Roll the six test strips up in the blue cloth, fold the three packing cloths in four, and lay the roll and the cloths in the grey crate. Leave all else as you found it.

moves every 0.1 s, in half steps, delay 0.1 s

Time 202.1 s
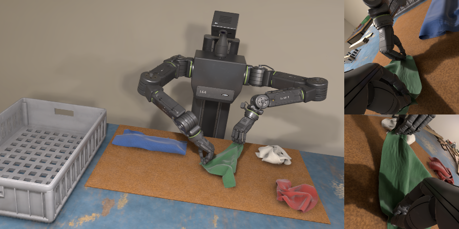C524 R555692575500600500600500491000t512531605i517542605m505541606r489538603l477540591e485633630 L591678600500600500571500570000t516461603i519450605m505460606r490462602l477460592e678620640

R493424510500522500500e480446511 L509448484500506500500
R495418511500524500500 L508442481500506500500e503476510
R496418512500524500500 L509438480500506500500e501474508
R497416515500524500500 L509434480500506500500e498470506
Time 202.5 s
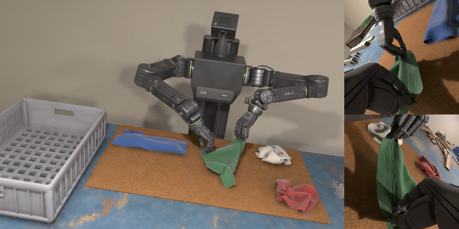C524 R554679577499600500598501478000t513531605i518542605m503541606r489538603l477540591e481624632 L593670597500600500573500568000t516461603i519450605m505460606r490462602l477460592e679618642

R496418517500522500500 L508434481500506500500
R496418517500522500500 L507432480
R497418515500522500500 L507432480500504500500
R497418515500524500500 L508432479500506500500
